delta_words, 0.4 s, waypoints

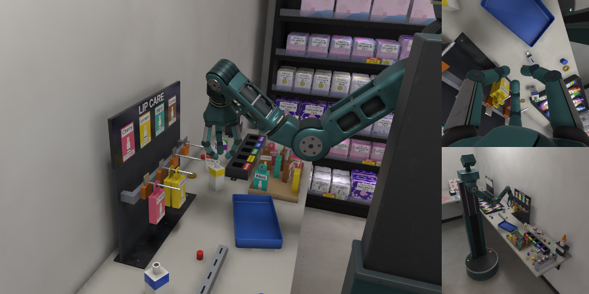R 22 434 925, 7 100 -4, 12 -4 -99, 23, tips 0 -20 152, 17 10 152, -17 10 152. Base. Camera 708, 2 41 91, 100 -5 0

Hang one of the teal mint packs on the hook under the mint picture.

R right 88 down 26 away 121 tipaway 1 cw 15 tipleft 1 open 1t500500500i500500500m500500500 B500500500
